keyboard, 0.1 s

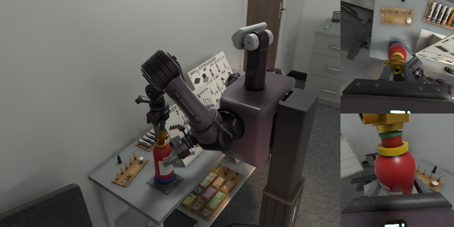R -97 935 1073, -87 35 -34, -37 0 93, 83. L -96 783 1072, 0 100 1, 49 0 87, 32. Base. Camera 1084, -4 54 84, 100 7 0

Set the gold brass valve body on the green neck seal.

R> x7 L> z18
